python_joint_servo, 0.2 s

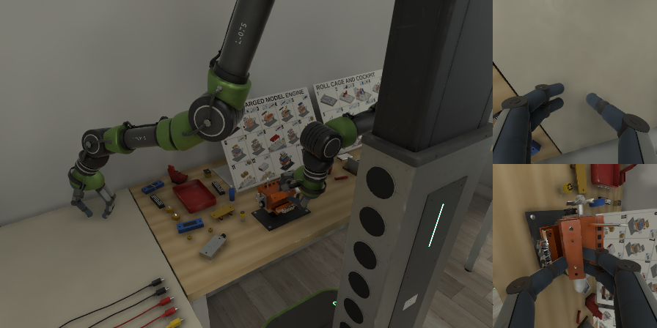R joints -92 -8 95 -5 -86 90, 179 109 882, 71 3 -71, 71 2 71, 15, tips 0 -16 144, 12 16 146, -12 16 146. L joints 44 14 64 -18 -42 -152, 442 603 841, 0 0 -100, 46 89 0, 30, tips 0 25 145, 12 -23 146, -12 -23 146. Torso joints 782. Base. Camera -440 581 1421, 76 -42 -50, -49 -87 -3
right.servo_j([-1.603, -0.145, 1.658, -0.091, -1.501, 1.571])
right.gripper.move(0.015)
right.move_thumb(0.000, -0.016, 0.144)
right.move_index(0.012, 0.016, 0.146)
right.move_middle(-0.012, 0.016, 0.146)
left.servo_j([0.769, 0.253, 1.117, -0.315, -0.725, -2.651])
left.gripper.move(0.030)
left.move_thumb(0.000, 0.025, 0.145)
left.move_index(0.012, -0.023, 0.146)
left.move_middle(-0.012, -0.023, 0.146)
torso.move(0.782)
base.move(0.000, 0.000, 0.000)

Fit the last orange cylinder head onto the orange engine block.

right.servo_j([-1.601, -0.145, 1.656, -0.089, -1.499, 1.569])
right.gripper.move(0.000)
right.move_thumb(0.000, 0.002, 0.136)
right.move_index(0.012, -0.002, 0.137)
right.move_middle(-0.012, -0.003, 0.137)
left.servo_j([0.757, 0.250, 1.121, -0.327, -0.741, -2.622])
left.move_index(0.012, -0.022, 0.146)
